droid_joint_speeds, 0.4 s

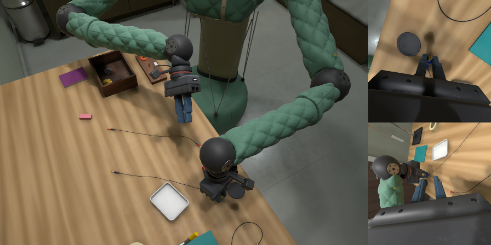R joints 73 26 -76 111 -149 69 -70, 825 114 946, 74 38 -56, -10 -76 -64, 22. L joints 67 33 -61 77 -125 101 -78, 956 280 799, 9 18 -98, 92 -39 1, 15. Torso joints 564. Camera 1261 279 1592, -54 -20 -82, -36 93 0

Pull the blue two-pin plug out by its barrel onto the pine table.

[0.01, -0.01, -0.02, -0.15, 0.13, -0.27, -0.23, 0.80, -0.09, 0.09, 0.24, 0.16, 0.19, -0.26, 0.08, 0.90, 0.000]
